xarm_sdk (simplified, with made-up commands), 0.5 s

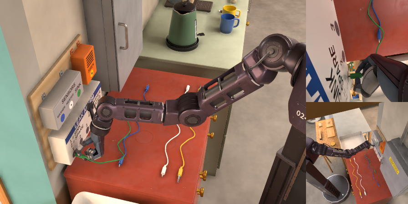R 537 -509 97, 89 -18 -43, -38 26 -89, 2, tips 8 28 90, 15 48 92, 5 37 55, -9 35 49, -18 34 44. Base. Camera 839 212 991, -49 -57 -66, -76 65 0
arm.set_servo_cartesian([537.0, -509.5, 97.0, -115.7, 9.3, -105.8])
arm.set_gripper_position(17)
arm.move_thumb(7.7, 28.2, 90.1)
arm.move_index(15.3, 48.1, 91.7)
arm.move_middle(5.2, 36.7, 55.3)
arm.move_ring(-8.7, 35.0, 48.6)
arm.move_little(-18.0, 34.3, 44.4)
base.move(0.0, 0.0, 0.0)

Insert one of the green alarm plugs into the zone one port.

arm.set_servo_cartesian([532.8, -501.0, 97.9, -110.5, 4.6, -95.4])
arm.set_gripper_position(128)
arm.move_thumb(15.1, 22.3, 90.5)
arm.move_index(14.3, 57.3, 91.7)
arm.move_middle(5.2, 36.9, 64.8)
arm.move_ring(-8.6, 34.0, 56.4)
arm.move_little(-17.8, 33.3, 48.1)
base.move(0.0, -0.1, 0.0)
